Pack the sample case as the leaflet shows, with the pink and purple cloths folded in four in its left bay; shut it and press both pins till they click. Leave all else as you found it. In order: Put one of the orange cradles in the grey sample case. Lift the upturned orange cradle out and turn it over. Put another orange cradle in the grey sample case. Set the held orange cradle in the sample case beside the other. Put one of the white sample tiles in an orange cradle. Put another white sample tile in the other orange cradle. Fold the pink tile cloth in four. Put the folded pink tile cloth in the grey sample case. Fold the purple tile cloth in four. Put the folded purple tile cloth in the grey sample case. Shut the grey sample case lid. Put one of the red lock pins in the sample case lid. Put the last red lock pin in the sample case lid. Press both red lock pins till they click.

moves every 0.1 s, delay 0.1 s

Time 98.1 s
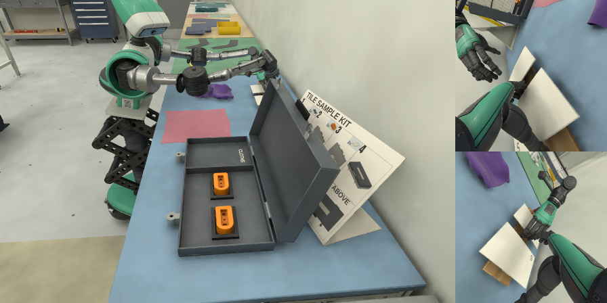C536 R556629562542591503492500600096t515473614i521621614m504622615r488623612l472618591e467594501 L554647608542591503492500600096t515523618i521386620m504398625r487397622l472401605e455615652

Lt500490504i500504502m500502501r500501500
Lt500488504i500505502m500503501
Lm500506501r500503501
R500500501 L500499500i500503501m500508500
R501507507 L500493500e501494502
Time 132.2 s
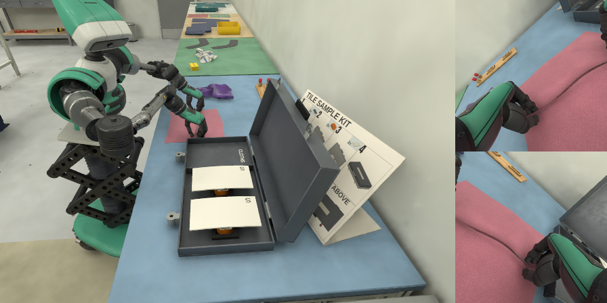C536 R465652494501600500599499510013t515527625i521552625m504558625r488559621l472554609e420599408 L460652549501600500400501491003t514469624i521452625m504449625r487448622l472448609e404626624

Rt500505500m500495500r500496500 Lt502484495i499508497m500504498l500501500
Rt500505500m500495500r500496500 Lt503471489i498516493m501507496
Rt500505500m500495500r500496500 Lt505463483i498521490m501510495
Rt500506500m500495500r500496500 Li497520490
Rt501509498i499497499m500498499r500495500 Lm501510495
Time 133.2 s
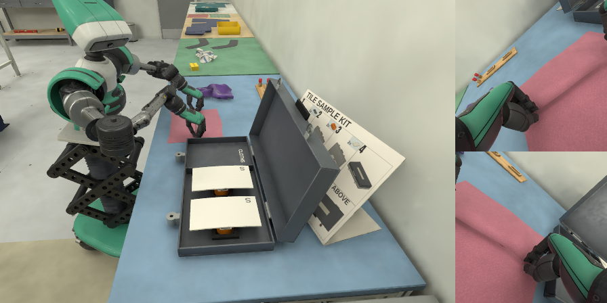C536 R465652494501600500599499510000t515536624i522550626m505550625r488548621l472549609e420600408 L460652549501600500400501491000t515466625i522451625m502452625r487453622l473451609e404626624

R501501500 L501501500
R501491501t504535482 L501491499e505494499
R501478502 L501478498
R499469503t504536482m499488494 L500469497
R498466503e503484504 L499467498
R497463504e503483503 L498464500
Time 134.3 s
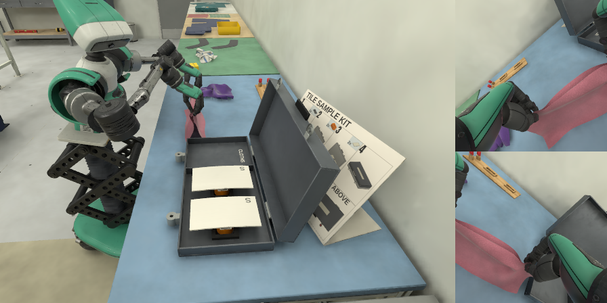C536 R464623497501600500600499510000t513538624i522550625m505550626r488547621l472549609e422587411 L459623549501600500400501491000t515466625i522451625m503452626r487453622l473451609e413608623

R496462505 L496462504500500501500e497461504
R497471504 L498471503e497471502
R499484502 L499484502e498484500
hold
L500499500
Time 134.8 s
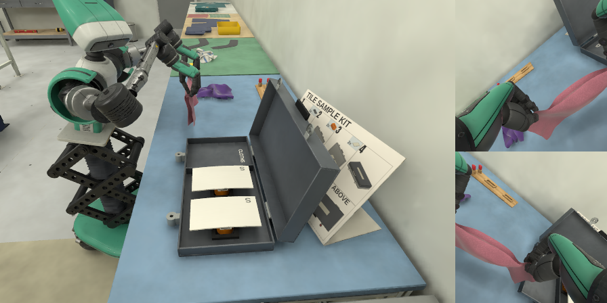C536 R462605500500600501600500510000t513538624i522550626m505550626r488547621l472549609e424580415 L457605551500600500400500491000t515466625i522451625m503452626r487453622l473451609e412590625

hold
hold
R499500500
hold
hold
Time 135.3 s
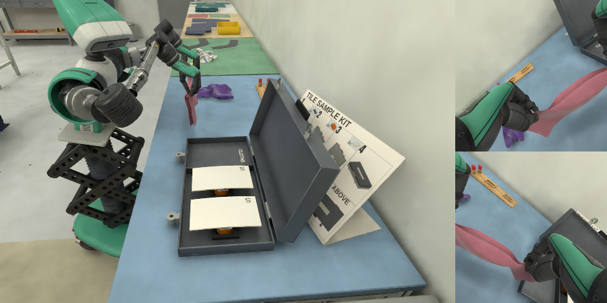C536 R462605500500600501600500510000t513538624i522550626m505550626r488547621l472549609e424580415 L457605551500600500400500491000t515466625i522451625m503452626r487453622l473451609e412590625

R500501500
hold
hold
hold
hold
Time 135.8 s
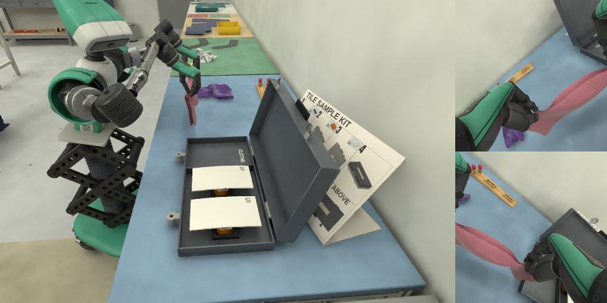C536 R462606500500600501600500510000t513538624i522550626m505550626r488547621l472549609e424580415 L457605551500600500400500491000t515466625i522451625m503452626r487453622l473451609e412590625

hold
hold
hold
hold
hold
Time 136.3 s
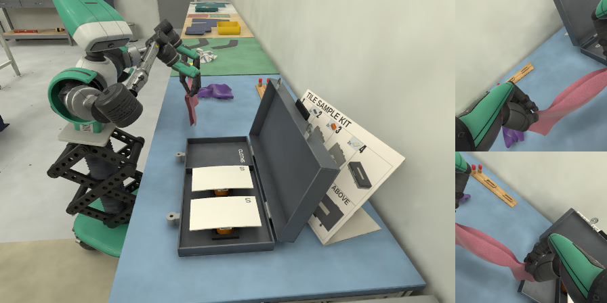C536 R462606500500600501600500510000t514538624i522550626m505550626r488547621l472549609e424580415 L457605551500600500400500491000t515466625i522451625m503452626r487453622l473451609e412590625

hold
R504511500 L504512500
R509523501 L509524501
R515529501 L515529501
R520528502 L520528502
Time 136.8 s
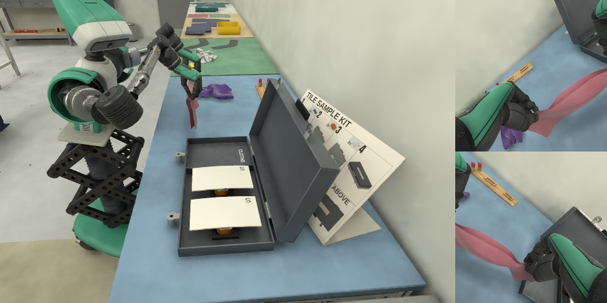C536 R464610500500600500600500510000t514538624i522550626m505550626r488547621l472549609e424582415 L459610551500600500400500491000t515466625i522451625m503452626r487453622l473451609e411593625

R523526502 L523526502
R524524503 L524524503
R525523503 L525524502
R526524503 L526523502
R527523502 L526524502e503507497
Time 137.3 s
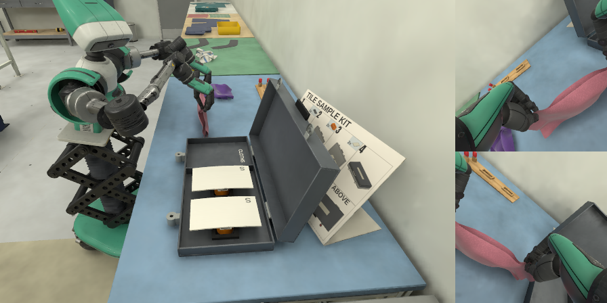C536 R476624501500600500600500510000t514538624i522550626m505550626r488547621l472549609e427588417 L471624552500600500400500491000t515466625i522451625m503452626r487453622l473451609e412599625

R526523502e506507507 L526523502
R526523503e506506508 L526523502
R526522503 L526523502
R525523503 L525523502
R525523502 L525524502
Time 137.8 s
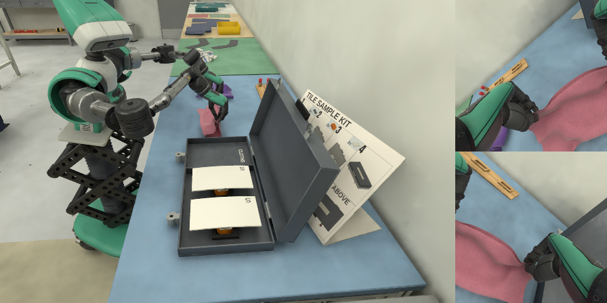C536 R490637502500600500599500510000t513538624i522550626m505550626r488547621l472549609e431593421 L485636554500600501400500491000t515466625i522451625m503452626r487453622l473451609e414603622

R524522502 L524522502
R521520502 L521520501
R517517502 L516516501
R513513502t506534483l500501500 L512513501t505463483
R507507501t504524489i498488495m500495496r499505501l499505501 L507507501t503473489i498511495m502503497r500495501l499495501
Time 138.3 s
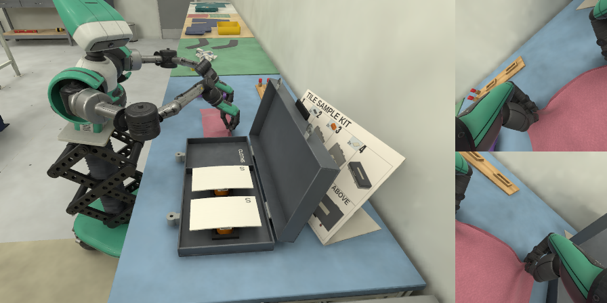C536 R502648504500600500599500510000t513538624i522550626m505550626r488547621l472549609e434598427 L497648555499600500400499491000t515466625i522451625m503452626r487453622l473451609e417608618

R502503500t502504497i499504499m499509499r499510501l498515501 Lt501493497i499495500m501490500r500490500l498488501
Rt502489501i499515501m499513500r499523502l500520500 L500500499t500508500i500484501m500483500r499481500l499481501
Rt502486501i500518499m500512499r500517501l501516500 Lt500512500i500483500m501486499r500486500l500487500
Rt501485502i500515500m500511500r501510499l502508499 Lt500513501i500484499m501488499r501492499l501494499
Rt500494500i500506499l501503499 Lt500506500i500494499m500494500r501495500l501495499
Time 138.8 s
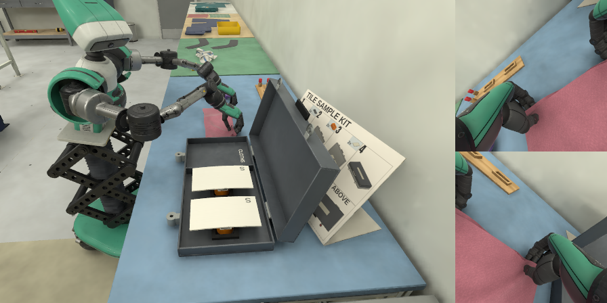C536 R504650504500600500600500510017t515531624i521563626m504562625r487567623l471568610e435599428 L499650555500600500400500491017t515470624i521437626m504437625r487436622l471434611e418609617

Ri500501500 Lt500501500m500497501l501496499
R500497500m500501500 L499497500
R500486500 L499485501m500501500
R499474501l500501500e500486500 L499471502
R495469504500496500500 L492463506500502500500
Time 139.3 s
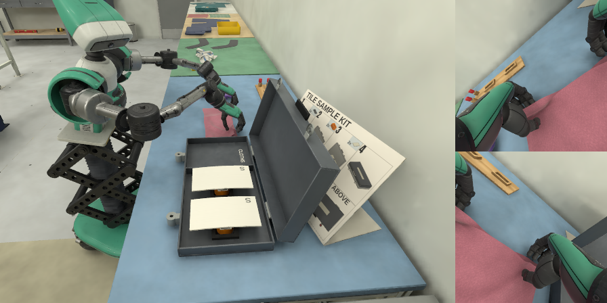C536 R504650504500600500600500510029t515525624i521569625m504569625r488569622l472571609e435599428 L499649555500600500400500491029t515475624i521431625m504431626r488431622l473429609e418608617

R492473507500491500500t500497500i500503500m500503500r500503500l500503500 L482464513500505500500
R490481510500482500500 L471469523500509500500
R488488512500474500500t500497500i500503500m500503500r500503500l500503500 L463474529500512500500e465489535
R486492514500469500500t500497500i500503500m500503500r500503500l500503500 L459477532500513501500e459489536
R484494516500468500500t500497500i500503500m500503500r500503500l500503500 L458478532500513501500e456490532
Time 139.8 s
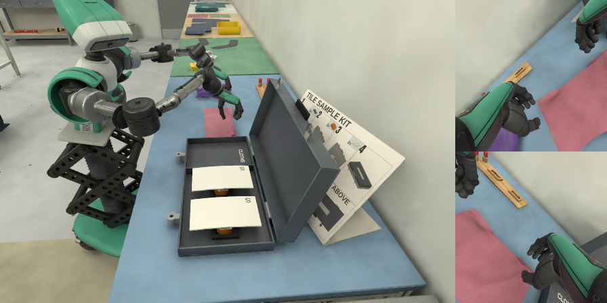C536 R500637508500600500594500534035t515522624i521572625m504572625r488572622l472574609e434594426 L488631564501600500400501502028t515475624i521431625m504432625r488431622l473429609e408602628

R483495516500467500500t500496500i500504500m500504500r500504500l500504500 L459478531500513501500e452490529
R483494516500467500500i500502500l500502500 L460478530500513501500
R483495517501467500500t500496500i500504500m500504500r500504500l500504500 L467482525500510501500
R483496517501468500500i500502500m500502500r500502500l500502500 L476488519500507501500
R484496517500467500500t500495500i500505500m500504500r500505500l500504500 L488493510500504501500
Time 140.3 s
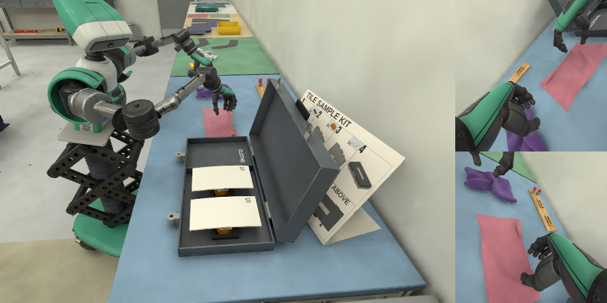C536 R492634516500600500563500578043t515518624i521576625m504576625r488577622l472578609e434596426 L468621578501600500403501523028t515475624i521431625m504432625r488431622l473429609e385597642

R484496516500467500500t500498500i500502500m500502500r500502500e508503515
R485496516500469500500t500495500i500505500m500505500r500505500l501503500
R486496515500472500500t500498500i500502500m500502500r500502500l500502500 L500500500
R488496512500478500500t500496500i500504500m500504500r500504500l500504500
R492497508500484500500l500503500
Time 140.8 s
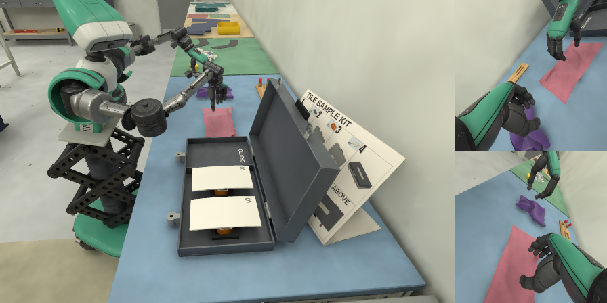C536 R483632525500600500505500600055t515512624i521582625m504582625r488583622l473584609e438599434 L464618581500600500404500527028t515475624i521431625m504432625r488431622l473429609e381596643

R496499503500492500500
hold
hold
R500499500
hold
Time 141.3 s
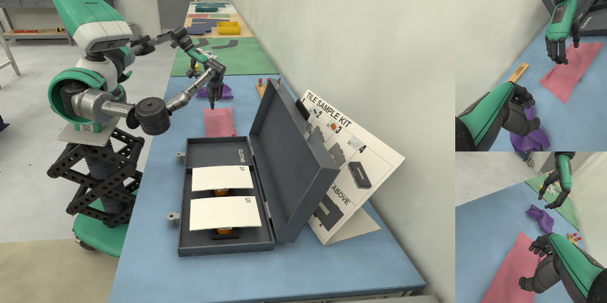C536 R480631527500600500490500600060t515509624i521584625m504584625r488585622l472587609e439600437 L464618581500600500404500527028t515475624i521431625m504432625r488431622l473429609e381596643

hold
hold
R500499500
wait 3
R510511500
R519523500500501500500
R520529501
R515528500500501500500e501508506
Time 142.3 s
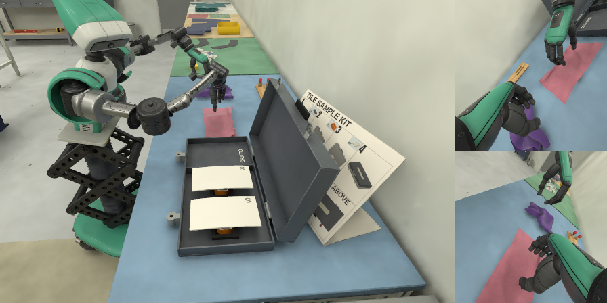C536 R484636528499600500491500600060t515509624i521584625m504584625r488585622l472587609e439601439 L463618581500600500404500527028t515475624i521431625m504432625r488431622l473429609e381596643

R507526500
R503525500
R501523500
R500520500
R500512500
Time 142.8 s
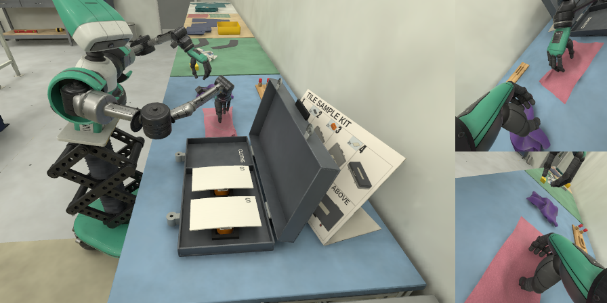C536 R489650528499600500491500600060t515509624i521584625m504585625r488585622l472587609e440607442 L464618581500600500404500527028t515475624i521431625m504432625r488431622l473429609e381596643

hold
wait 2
R500501499
R500502499t500504500i500497500m500497500r500498500l500497500
Rt500506500i500495500m500495500r500495500l500495500
Ri500495500l500495500
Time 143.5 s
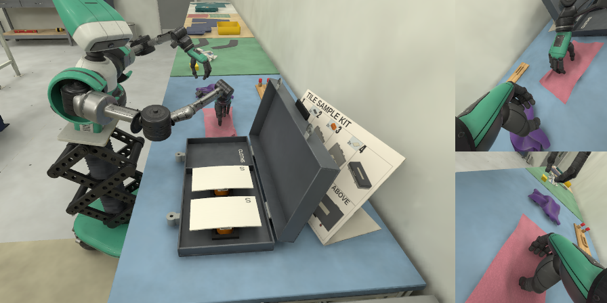C536 R489652528500600500492500600059t515510624i521584625m504584625r488585622l472586609e439608442 L464618581500600500404500527028t515475624i521431625m504432625r488431622l473429609e381596643

Rt500506500i500495500m500495500r500495500l500495500
Ri500495500m500495500r500495500l500495500
Rt500505500i500495500m500495500r500495500l500495500
Rt500505500i500495500m500495500r500495500l500495500
Ri500495500m500495500r500494500l500495500
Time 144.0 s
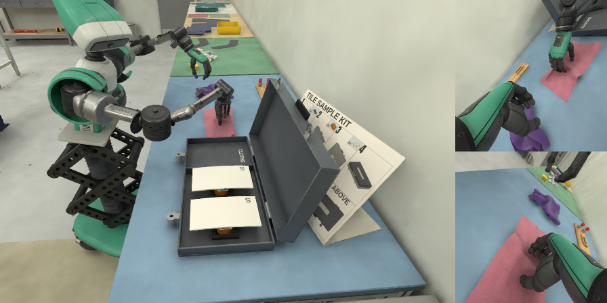C536 R489652527500600500492500600049t515514624i521577625m504577625r488577622l472578609e439608442 L463618581500600500404500527028t515475624i521431625m504432625r488431622l473429609e381596643

Rt500505500i500495500m500496500r500494500l500495500
Ri500495500m500496500r500494500l500495500
Rt500505500i500494500m500496500r500494500l500495500
Rt501505500i500494500m500496500r500494500l500495500
Rt501506500i500494500m500496500r500494500l500495500
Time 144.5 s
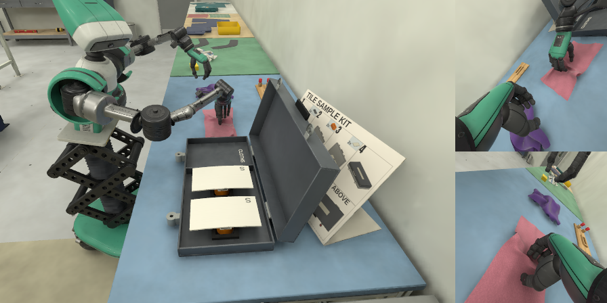C536 R489652528500600500492500600039t514517624i521571626m504571625r488568622l472570609e439608442 L463618581500600500404500527028t515475624i521431625m504432625r488431622l473429609e381596643

Rt501506500i500494500m500496500r500494500l500495500
Rt500506500i500494500m500496500r500494500l500495500
Rt500506500i500493499m500496500r500494500l500495500
Rt500507500i500493499m500496500r500494500l500495500
Rt500507499i500493499m500496500r500494499l500495500
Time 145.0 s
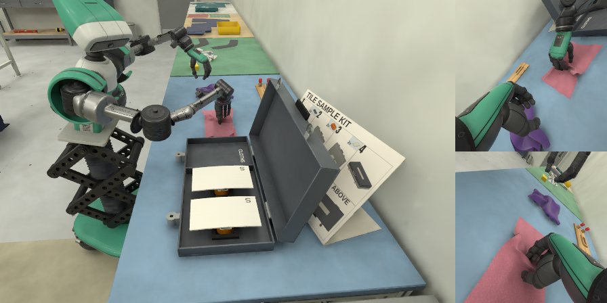C536 R489652528500600500492500600025t515523625i521562626m504564625r488558622l472561609e439608442 L463618581500600500404500527028t515475624i521431625m504432625r488431622l473429609e381596643

Rt500508499i500495500m500495500r500494499l501495500
Rt500508499i500496500m500495500r500494500l501495500
Ri500495500m500495500r500495500l500495500
Rt501506500i500495500m500495500l500495500
Rt501506500i500495499m500495500l500496500
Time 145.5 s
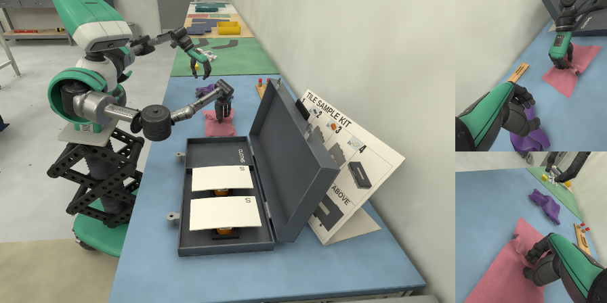C536 R489652528500600500492500600010t514530624i521554626m504556625r488549622l472553609e439608442 L463618581500600500404500527028t515475624i521431625m504432625r488431622l473429609e381596643

Rt501506500i500494499m500495500
Rt500507500m500495500
Rt500502500m500495500
Rt501511497i499495498m500498499
Rt503525491i498488495m501494496
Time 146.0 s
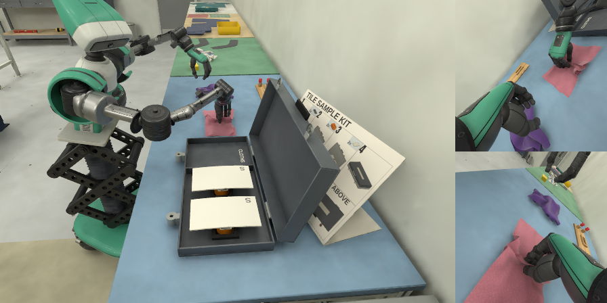C536 R489652528500600500492500600002t514532625i522550626m504550626r488548622l472549609e439608442 L463618581500600500404500527028t515475624i521431625m504432625r488431622l473429609e381596643

Rt505537483i497482491m501491494
Rt505539481i497479490m501490494
hold
R499503500
R499501500
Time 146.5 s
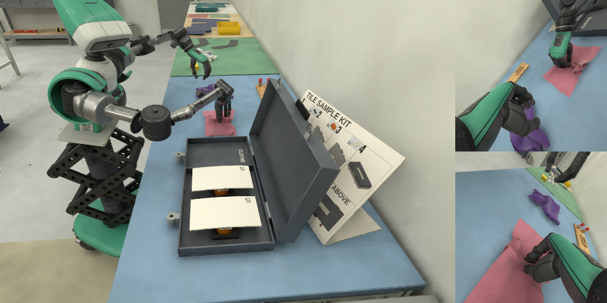C536 R489652528500600500492500600001t515534625i522550625m506550625r487549622l472549609e439608442 L463618581500600500404500527028t515475624i521431625m504432625r488431622l473429609e381596643

R499491500
R499478500
R500466500
R500462500m499489494e502481501
R499461500e502480501
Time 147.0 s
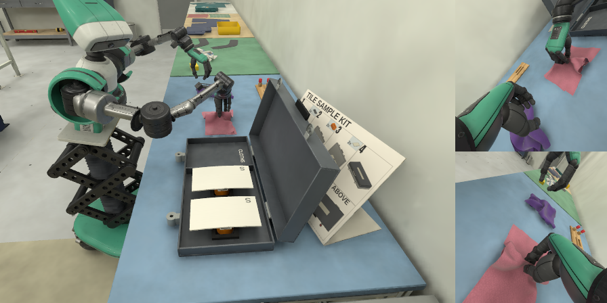C536 R489642528500600500492500600001t515534625i522550625m506551626r487549622l472549609e440605442 L464618581500600500404500527028t515475624i521431625m504432625r488431622l473429609e381596643

R499462500e502481503
R500462500
R500461500500501500500
R499461500500505500500
R499460500500509500500
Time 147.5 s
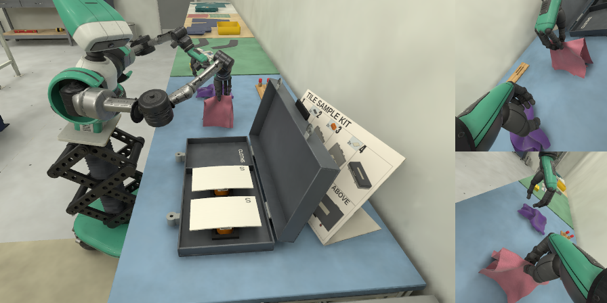C536 R489624528500600500492500600001t515534625i522550625m505551626r487549622l472549609e441595443 L464618581500600500404500527028t515475624i521431625m504432625r488431622l473429609e381596643

R500459500500512500500
R500460500500514500500e496476497
R499466500500513500500
R500474499500510500500
R500486500
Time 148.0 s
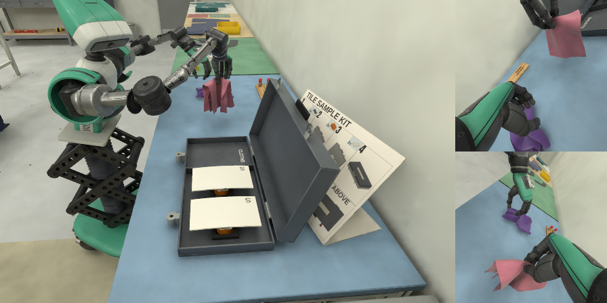C536 R488602528500600500515500599001t514535625i522550625m505551626r487549622l472549609e440584442 L464618581500600500404500527028t515475624i521431625m504432625r488431622l473429609e381596643

R500495500500502500500
hold
hold
hold
hold
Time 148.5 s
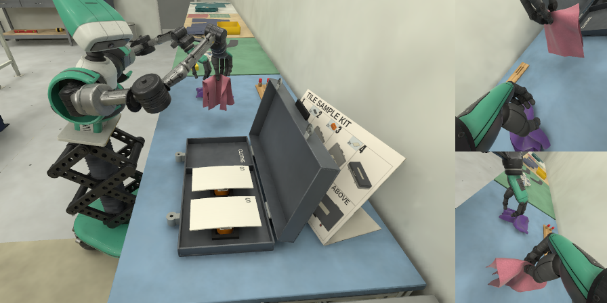C536 R489600528500600500518500598001t514535625i522550625m505551626r487549622l472549609e439583443 L464618581500600500404500527028t515475624i521431625m504432625r488431622l473429609e381596643

hold
hold
hold
hold
hold
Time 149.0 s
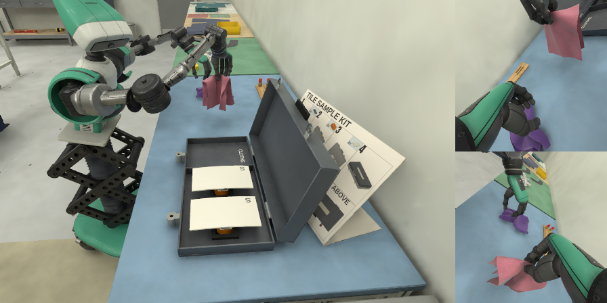C536 R489600528500600500518500598001t514535625i522550625m505551626r487549622l472549609e439583443 L464618581500600500404500527028t515475624i521431625m504432625r488431622l473429609e381596643

hold
hold
hold
hold
hold
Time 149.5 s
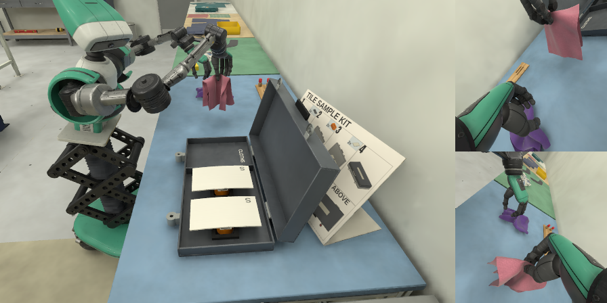C536 R489600528500600500518500598001t514535625i522550625m505551626r487549622l472549609e439583443 L464618581500600500404500527028t515475624i521431625m504432625r488431622l473429609e381596643

hold
hold
hold
hold
hold
